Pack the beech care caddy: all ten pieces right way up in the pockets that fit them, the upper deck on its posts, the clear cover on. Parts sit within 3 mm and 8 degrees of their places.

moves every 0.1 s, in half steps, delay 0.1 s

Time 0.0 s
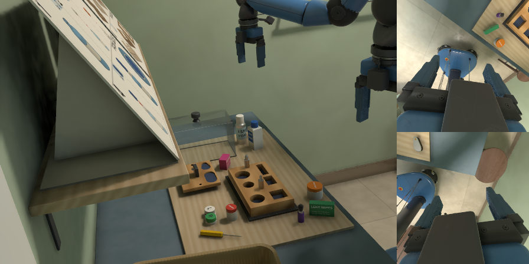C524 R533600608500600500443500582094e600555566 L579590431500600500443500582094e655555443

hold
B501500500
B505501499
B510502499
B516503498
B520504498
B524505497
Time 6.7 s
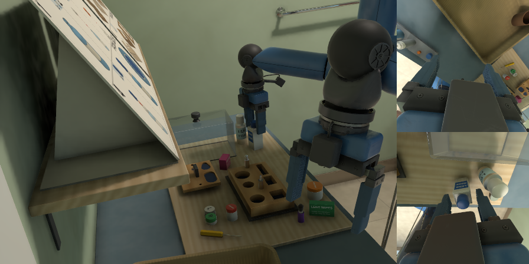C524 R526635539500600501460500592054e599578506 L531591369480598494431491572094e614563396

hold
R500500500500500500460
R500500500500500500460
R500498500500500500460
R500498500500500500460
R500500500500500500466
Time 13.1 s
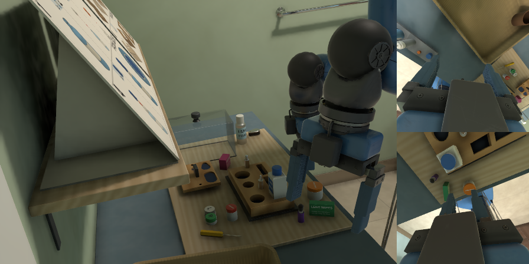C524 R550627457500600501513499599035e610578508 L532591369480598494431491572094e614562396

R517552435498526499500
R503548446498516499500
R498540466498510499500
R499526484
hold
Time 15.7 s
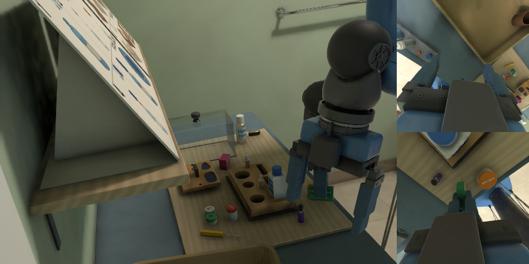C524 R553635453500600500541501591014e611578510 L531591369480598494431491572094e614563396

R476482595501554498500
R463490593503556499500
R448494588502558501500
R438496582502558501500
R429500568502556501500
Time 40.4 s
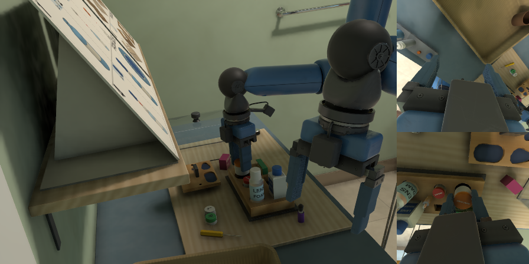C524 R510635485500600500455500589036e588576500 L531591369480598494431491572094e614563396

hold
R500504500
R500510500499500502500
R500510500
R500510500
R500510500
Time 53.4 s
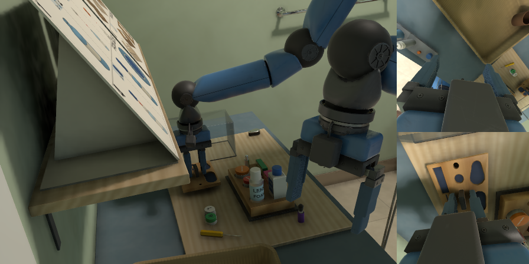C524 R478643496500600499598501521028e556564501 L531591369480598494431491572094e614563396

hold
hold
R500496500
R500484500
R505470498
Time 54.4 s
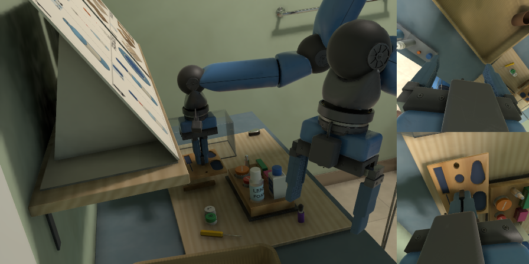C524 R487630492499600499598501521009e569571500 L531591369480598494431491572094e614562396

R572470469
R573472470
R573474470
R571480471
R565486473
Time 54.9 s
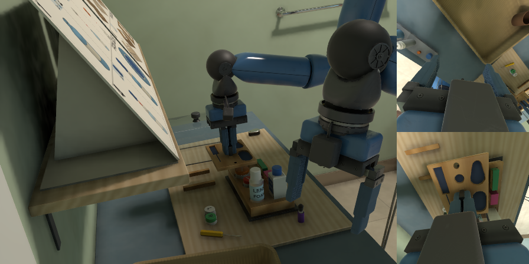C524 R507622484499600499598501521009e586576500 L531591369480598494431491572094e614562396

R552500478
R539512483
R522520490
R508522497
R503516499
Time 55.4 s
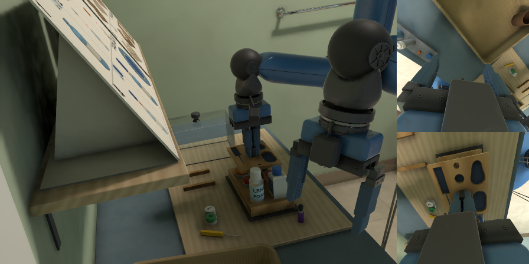C524 R517624479500600499598501521009e594577501 L531591369480598494431491572094e614562396

hold
hold
hold
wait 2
R497504501
R497508501503502499500
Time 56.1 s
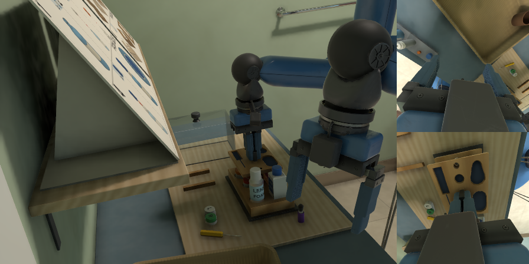C524 R517626479500600499598501521009e594577501 L531591369480598494431491572094e614563396

R499510502
R500510500500500500500
R500508500
R500508500
R502508501
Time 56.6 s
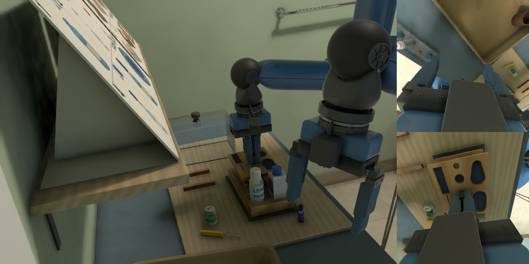C524 R517629479500600500598500520009e594577501 L531591369480598494431491572094e614562396

R500508500
R500508500
R504506500
R506504501
R504504502
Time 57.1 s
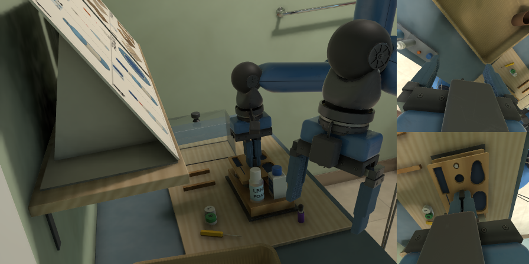C524 R517631479500600500598500520009e595577501 L531591369480598494431491572094e614562396

hold
hold
R504500502501500498510
R504500502501500498508
hold
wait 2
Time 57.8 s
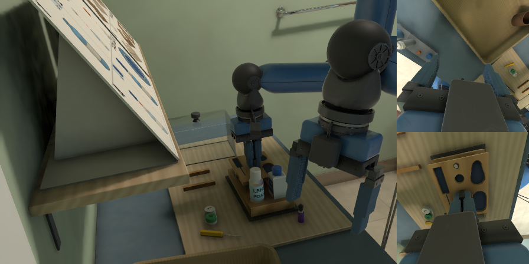C524 R517632480500600500598500520014e595577501 L531591369480598494431491572094e614563396

hold
hold
R500484500
R499464497
R494456493500496500500
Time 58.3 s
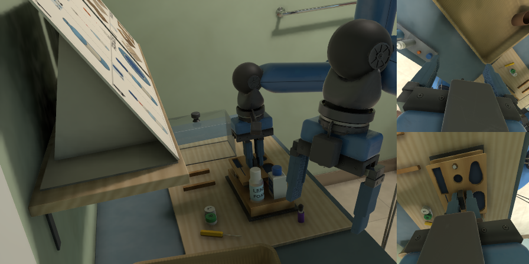C524 R518629480500600500598500520017e594577501 L531591369480598494431491572094e614563396

R490460484500488500500
R477478465500474500500
R461500442500458500517
R448514426500448500500
R445522419500446500500
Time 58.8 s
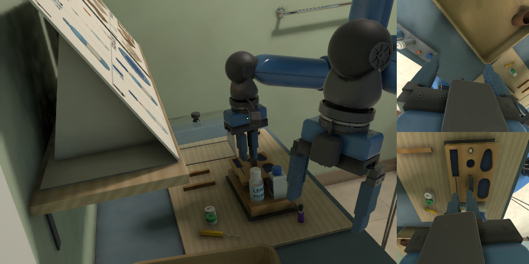C524 R511624470500600500590500544017e583575495 L531591369480598494431491572094e614563396

R443528419500446500500
R445532419498444499500
R447534420497444501500
R447536420499446502500
R451540429499452502500
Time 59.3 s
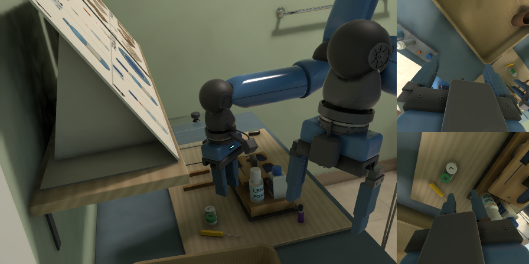C524 R495632447500600501555499583034e564565482 L531591369480598494431491572094e614563396

R459544441497460501500
R472542461497470501500
R483536479499482502500
R494526493
hold
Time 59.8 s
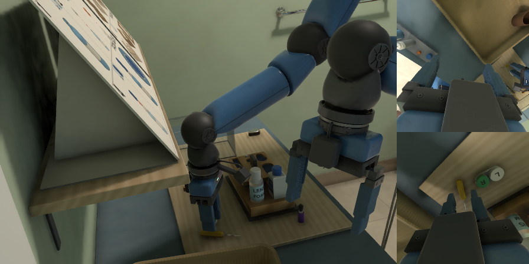C524 R487643435500600501529499596034e551553472 L531591369480598494431491572094e614563396

R500500500
hold
hold
R500508500
R500518500500498500500
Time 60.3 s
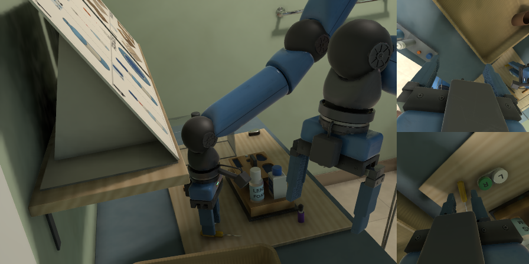C524 R487644435500600500529500596034e551553472 L531591369480598494431491572094e614563396

R498520499
R498518499498500499466
R500512500
R502504501500500500500
hold
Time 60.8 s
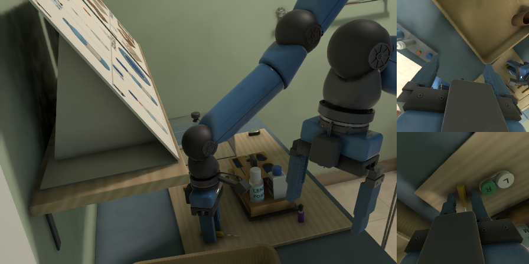C524 R487649435500600499528500596034e545547469 L531591369480598494431491572094e614563396

hold
hold
hold
hold
hold
R497488501
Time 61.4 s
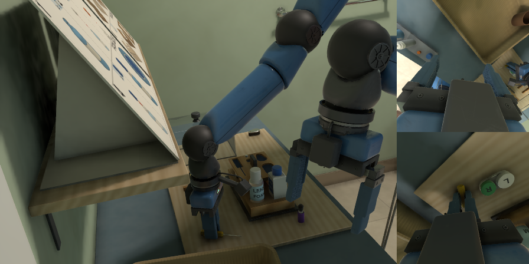C524 R487649435500600500528500596012e545547469 L531591369480598494431491572094e614563396

R497470503500502500500
R491458524500512500500
R485452552500524500500
R487456576500536500500
R493462591500546500500
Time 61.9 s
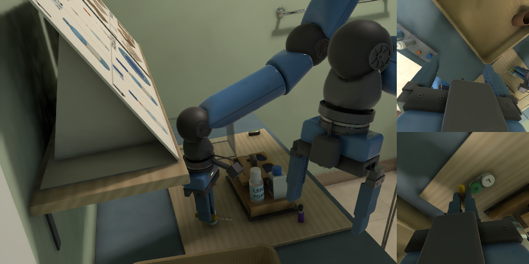C524 R484639443500600499540501592012e552556476 L531591369480598494431491572094e614562396

R506468597501552498500
R518470599501554498500
R530474598503554499500
R542476594503554499500
R555478587500554500500
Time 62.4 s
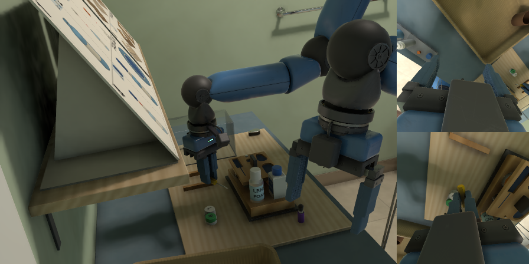C524 R490630471500600500582500557012e567569493 L531591369480598494431491572094e614562396

R563482578500554500500
R564488562503546499500
R559494545503536499500
R543506526501524498500
R524516511500514500500
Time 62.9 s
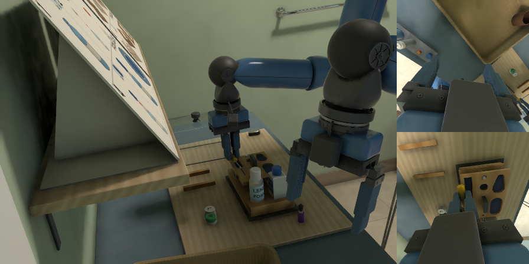C524 R506628486500600500597500523012e584576500 L531591369480598494431491572094e614562396

R509514504500506500500
hold
hold
R500500500
hold
R500502500
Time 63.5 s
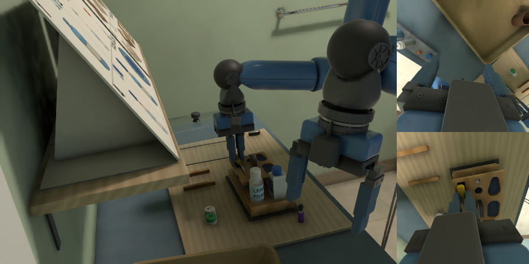C524 R507630487500600500598500520012e586576500 L531591369480598494431491572094e614563396

R500504500501500503500
R500506500
R502508501
R502508501
R500508500
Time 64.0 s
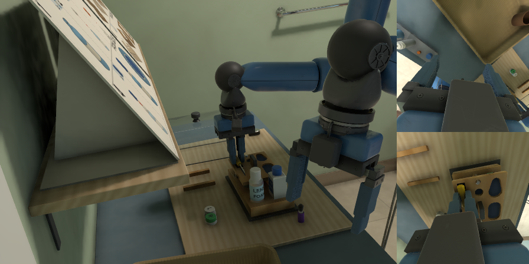C524 R507632487499600500598501520012e586576500 L531591369480598494431491572094e614563396

R500506500
hold
hold
R500500500499498502510
R500500500499500502509
R502498501500500500500
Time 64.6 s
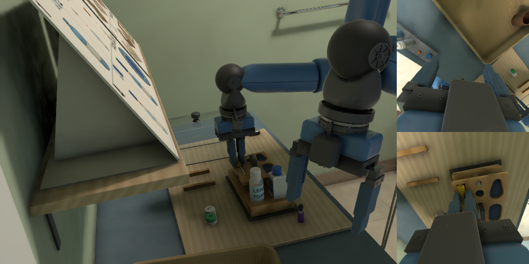C524 R507633487498600500598502521012e587576501 L531591369480598494431491572094e614562396

hold
R500500500
hold
hold
R502486501
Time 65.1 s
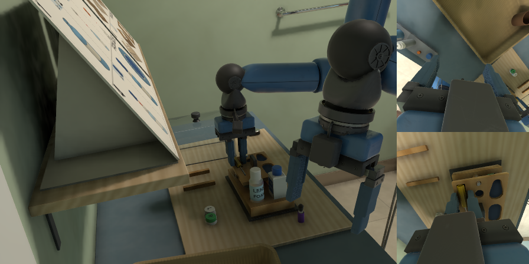C524 R507633487499600500598501521021e587576500 L531591369480598494431491572094e614563396

R502470505500496500500
R509470528500480500500
R516478556500462500500
R523490579501448498500
R526500596503440499500
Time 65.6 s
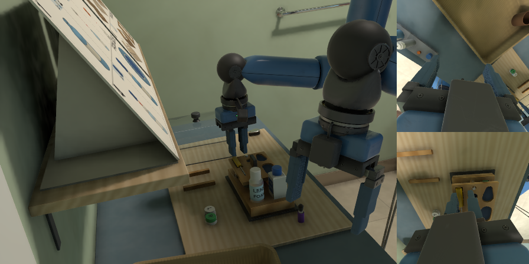C524 R509627495498600500591502540021e590577503 L531591369480598494431491572094e614563396

R529508604503436499500
R529510604501434498524
R529512604501436498500
R529514604502436501500
R529518604502436501500
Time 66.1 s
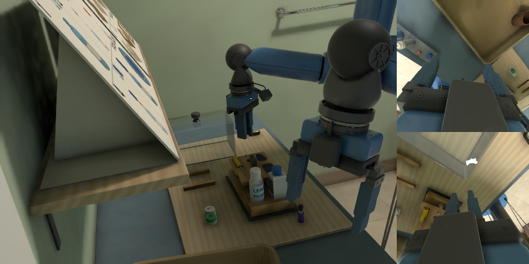C524 R517629524499600499552501585021e596578506 L531591369480598494431491572094e614563396

R529518604503436499500
R529520604503436499500
R529524604503436499500
R526528596503440499500
R522530585503444499500
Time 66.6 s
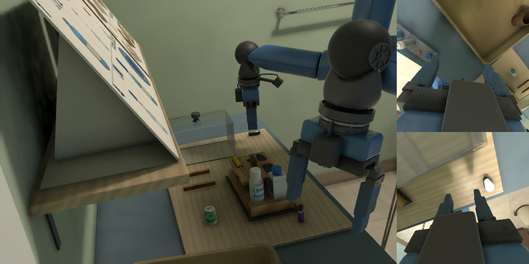C524 R526635552500600499493501600045e594577511 L531591369480598494431491572094e614563396

R515534562503458499500
R509534537502476501500
R505524518502488501500
hold
hold
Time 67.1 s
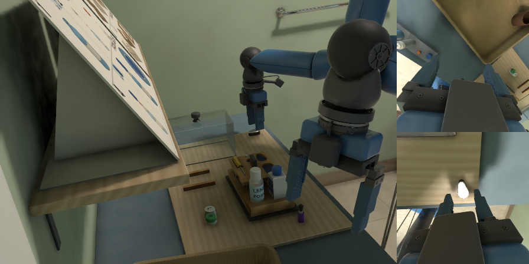C524 R529643564500600500466500594045e592577514 L531591369480598494431491572094e614563396

hold
hold
R496510498
R493522497
R495526497
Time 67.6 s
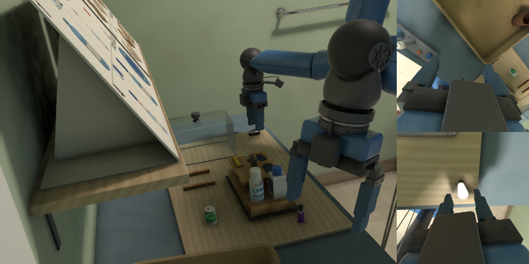C524 R529644563500600500466500594045e591576514 L531591369480598494431491572094e614563396

R500522500500498500460
R502512501500498500460
R500504500500500500460
R500500500500500500461
hold
